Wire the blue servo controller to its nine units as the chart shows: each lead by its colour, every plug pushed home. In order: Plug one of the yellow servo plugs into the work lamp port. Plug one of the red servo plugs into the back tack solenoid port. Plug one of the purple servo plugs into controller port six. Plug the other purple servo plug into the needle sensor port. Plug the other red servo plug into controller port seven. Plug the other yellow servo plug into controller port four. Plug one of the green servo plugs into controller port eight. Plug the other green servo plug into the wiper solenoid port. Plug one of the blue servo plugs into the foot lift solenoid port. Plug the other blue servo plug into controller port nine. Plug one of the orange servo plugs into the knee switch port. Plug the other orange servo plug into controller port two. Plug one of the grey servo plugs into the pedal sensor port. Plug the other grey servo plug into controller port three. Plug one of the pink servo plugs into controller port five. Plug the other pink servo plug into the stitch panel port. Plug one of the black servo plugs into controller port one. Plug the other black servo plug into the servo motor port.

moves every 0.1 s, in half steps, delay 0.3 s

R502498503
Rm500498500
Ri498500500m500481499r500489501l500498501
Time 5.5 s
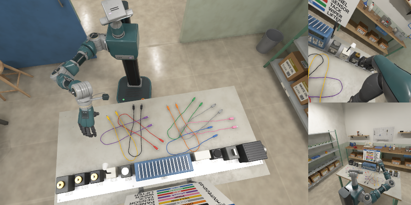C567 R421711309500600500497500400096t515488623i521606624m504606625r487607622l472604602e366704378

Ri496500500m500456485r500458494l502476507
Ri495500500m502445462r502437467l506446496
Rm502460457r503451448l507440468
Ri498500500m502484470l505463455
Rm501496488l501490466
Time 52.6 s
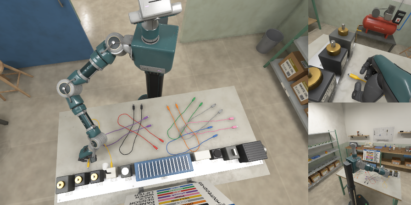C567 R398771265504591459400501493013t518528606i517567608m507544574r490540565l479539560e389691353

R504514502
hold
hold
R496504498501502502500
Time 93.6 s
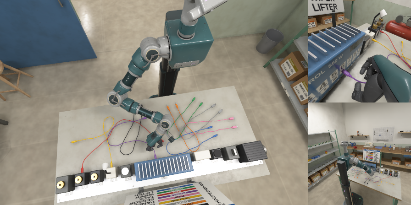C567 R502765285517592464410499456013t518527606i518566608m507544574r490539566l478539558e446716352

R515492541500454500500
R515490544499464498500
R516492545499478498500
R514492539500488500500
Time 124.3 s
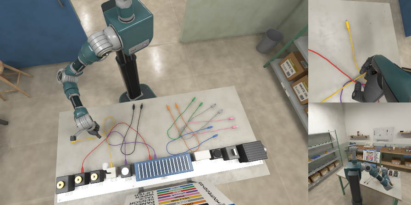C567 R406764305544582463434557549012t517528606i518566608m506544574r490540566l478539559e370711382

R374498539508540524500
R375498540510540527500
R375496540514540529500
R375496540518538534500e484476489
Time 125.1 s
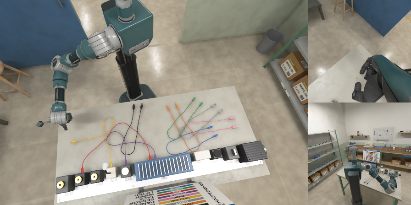C567 R351763321492593465457528585012t517528606i518566608m506544574r490540566l478539559e362704398

R440496520517516522500
R456498515515512516500
R476498508
R494498502504502505500
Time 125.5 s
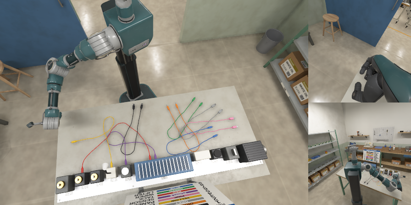C567 R330762327466593483471506595012t517528606i518566608m506544574r490540566l478539559e360699391

hold
hold
hold
hold
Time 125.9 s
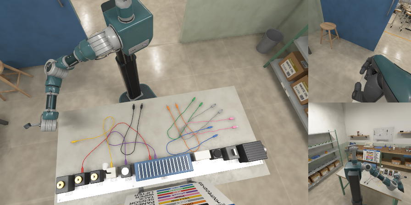C567 R326762329461591490474500597012t517528606i518566608m506544574r490540566l478539559e360698387

R503500500
hold
R503500500
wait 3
B503501500
B512504500
B525509501
B538513502
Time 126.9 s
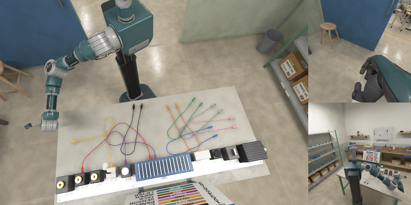C567 R326762329461591490474500597012t517528606i518566608m506544574r490540566l478539559e360698387

B548516503
B555518503
B558519502
B556519502
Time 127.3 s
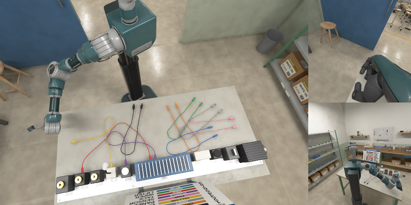C567 R333762323461591489474500597012t517528606i518566608m506544574r490540566l478539559e367698381

B551518502
B544515502
B534511501
B521507501
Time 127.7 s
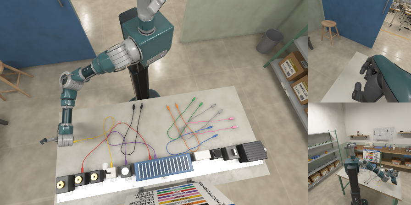C567 R354762307461591489473500596012t517528606i518566608m506544574r490540566l478539559e387698366

hold
hold
hold
hold
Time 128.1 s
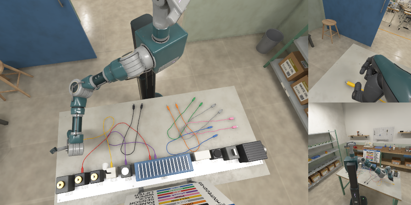C567 R368762296460591489473499596012t517528606i518566608m506544574r490540566l478539559e400698356

hold
hold
hold
hold
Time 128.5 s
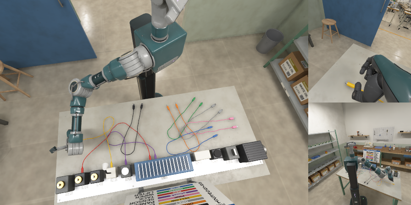C567 R367763298461591489473500596012t517528606i518566608m506544574r490540566l478539559e400698356

R501502502
R501514502
R501532502
R498548501500502500500
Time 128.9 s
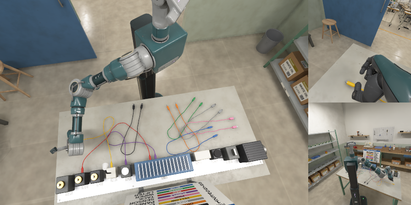C567 R367762297461591489473500596012t517528606i518566608m506544574r490540566l478539559e400698356

R498556501
R501552502
R503544500
R501532502
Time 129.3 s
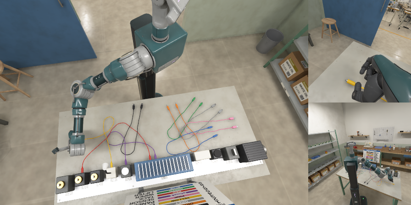C567 R367769297461591489473500596012t517528606i518566608m506544574r490540566l478539559e402701355

R501522502
hold
R502502503
hold
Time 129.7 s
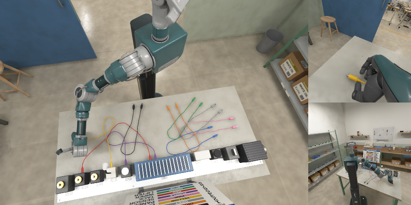C567 R367778297461591490474499596012t517528606i518566608m506544574r490540566l478539559e405705352

hold
hold
hold
hold
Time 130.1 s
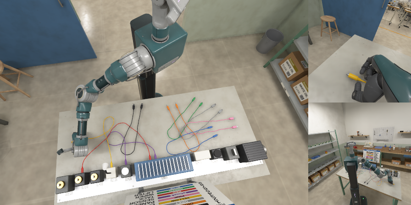C567 R367780297461591490474500596012t517528606i518566608m506544574r490540566l478539559e406705352

R501498502
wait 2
R492504503500502500500
R485510504500504500500
R480512503498506501500
R482512503
R490514503500502500500
R498516501
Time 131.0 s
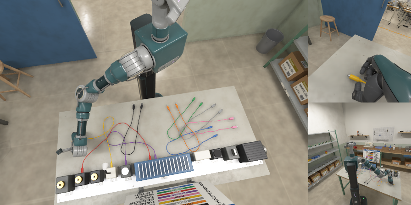C567 R365781298461591490475500597012t517528606i518566608m506544574r490540566l478539559e406706351

R503514500
R504512502
R501506502
R501504502
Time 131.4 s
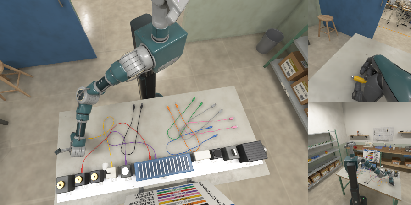C567 R362784298460591491477500597012t517528606i518566608m506544574r490540566l478539559e407707349

Ri499501500
hold
Rt500502501i500498501
Rt500504501i500496501
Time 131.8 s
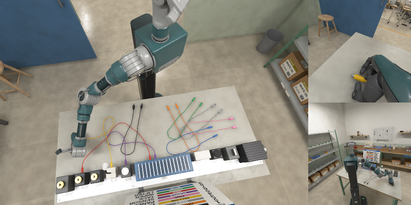C567 R362785298460591491477500597012t518528606i518566607m506544574r490540566l478539559e408707348

hold
Rt500504500i501495500
Ri501495500
Ri500495500
Rt499502500i500495500
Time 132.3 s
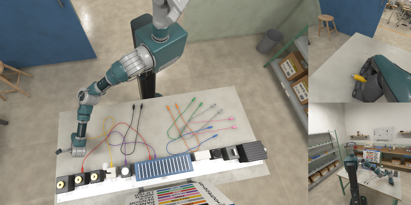C567 R362785298460591491477500597008t518531606i518564608m506544574r490540566l478539559e408707348

Rt499502500
Rt499500500i500499500
Rt500504498i501496498m500500498r500500498l501500499
Rt501508496i502492496m500500497r500500497l501500497
Rt501509495i502491495m500500497r500500497
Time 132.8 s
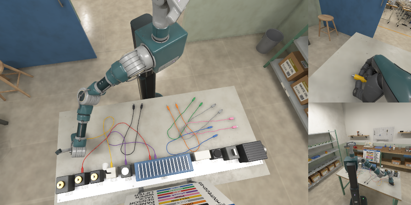C567 R362785298460591491477500597003t518533606i518558608m506544574r490540566l478539559e408707348

Rt500510496i501491496m500500497r500500497l501500497
Ri501491496m500500497r500500497
Rm500500497r500500497l500501498
Rt501509496m500500497r500500497l500500498
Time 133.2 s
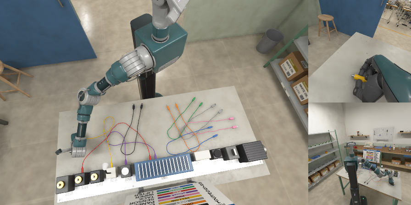C567 R362786298460591491477500597001t518535605i519557606m506544571r490540563l479539557e408708348

hold
Rm500500497r500501498l500501498
R502496503
R504488502
R504468502t501508497i501492496m500501498r499501498l500501499
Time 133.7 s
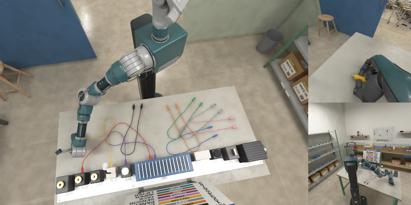C567 R362786298460591491477500597000t518535605i519557607m506544567r491540559l479540554e408708348

R506450501498498501500t500504498i500495498
R513428500498492507500t500503499i500496498l500501499
R525412497496484511500t501504498r500502499
R535400494495474516500t501505498i501494497e477474547
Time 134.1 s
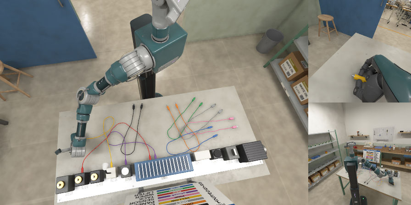C567 R362783298460591491477500597001t518535606i519557607m506544564r490541557l479541552e407706350

R544396492494468519500t501507497i502493496e489494553
R554398489493462518500t501508496i502492495e503512555
R560406488492456516500t501509496i502491495e513524555
R565420487494452512500t501510495i501490494e519528553
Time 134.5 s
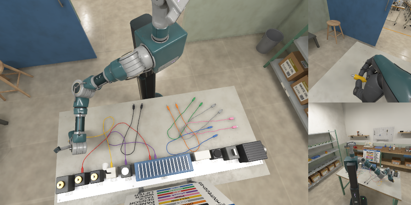C567 R366766297456588483466501594002t518534606i518557608m506545563r490543556l478542551e402701359

R569438486496450508500e523532548
R575454484498448504500t501511495e525532541
R578470482498448501500i502490495e527532537
R589488479498448501500e524526529
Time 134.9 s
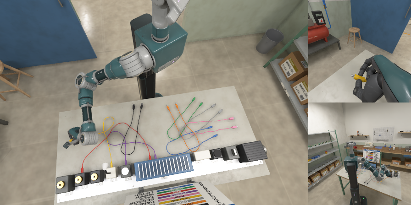C567 R378746294455582465439501580001t518535606i519557607m506545563r490543556l478542551e403704371

R598506477498450501500e513512518
R604514475498458501500t501507497i502492496e503504498
R602512477500468500500t501506498i501493497e502506479
R591496478500480500500t501505498i501494497e504512462
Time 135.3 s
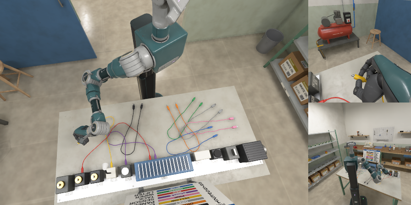C567 R395740289470581450415501552001t518535606i519557608m506545563r490543556l478542551e408710378

R574480482500490500500t500504498i500495497e508514454
R558474487t500505498i501494497e507512455
R543476491i501495497e504508462
R524486495t501505498
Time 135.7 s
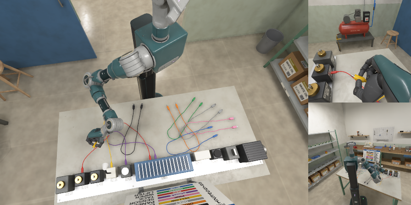C567 R415741284482581444405500531001t518535606i519557608m506545563r490543556l478542551e409712375

hold
hold
hold
hold
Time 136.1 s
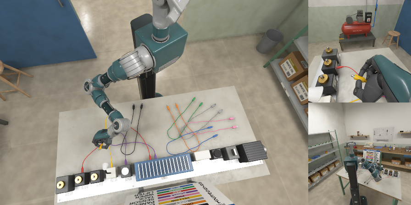C567 R424737282483581444404500529002t518534606i519557608m506545563r490543556l478542551e411714367

B499504506
B498515518
R505498504 B495529535
B493542550
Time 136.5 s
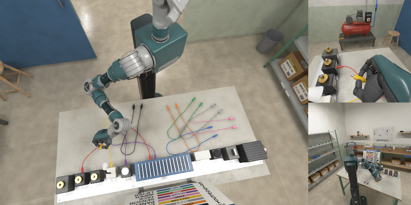C567 R424737282483581444404500529002t518534606i519557608m506545563r490543556l478542551e411714367

B491551563
B490557570
B489559573
B489557571
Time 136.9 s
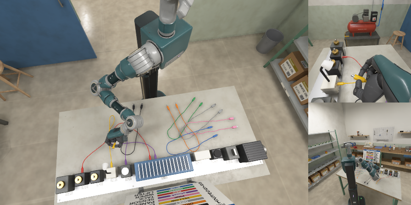C567 R447737284489581442402500518002t518534606i519557608m506545563r490543556l478542551e421714367

B490552565
B491544555
B494533541
B497520525
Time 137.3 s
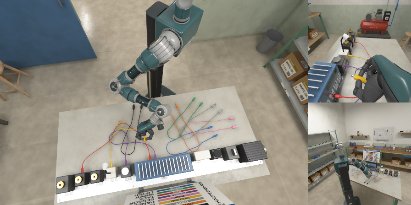C567 R490737294501581441400500498002t518534606i519557608m506545563r490543556l478542551e447714370

hold
hold
hold
hold
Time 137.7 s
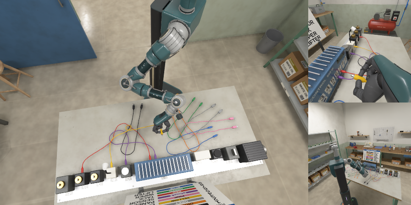C567 R510736303507581442401500487002t518534606i519557608m506545563r490543556l478542551e462714374

hold
hold
hold
hold
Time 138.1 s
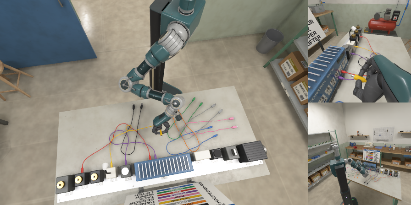C567 R509737302507581442401500488002t518534606i519557608m506545563r490543556l478542551e462714374

hold
hold
R504518499503500500500
R508538494506500501500
R512560486511500502500e516512491
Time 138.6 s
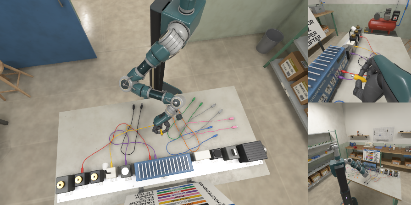C567 R509737302507581442401500488002t518534606i519557608m506545563r490543556l478542551e462714374

R515576484514500502500e522514486
R517590480517500502500i501494497e528518484
R519594478517500502500t501507497i501493496e534522485
R517588480516498501500t501508497i501492496e534520485
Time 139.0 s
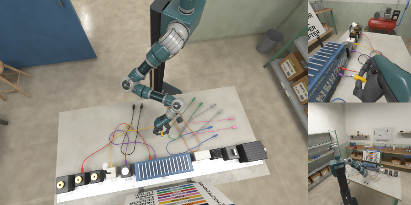C567 R511744301507583445401500488002t518534606i519557608m506545563r490543556l478542551e464716373

R514578482513498500500t502509496i502491495e531518485
R511562482510500500500t502510495i502490494e528514484
R509546478506500501500t501511495e525510484
R506530478t501511495i502490494
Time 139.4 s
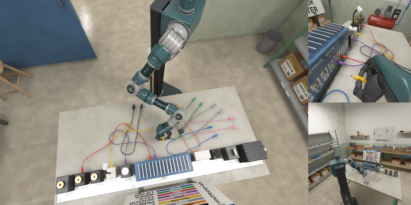C567 R514763296506589455401500487001t518534606i518557608m506545563r490543556l478542551e471720370

R504520482
R503508490t501507497i501493496
Rt501504498i501495497
hold
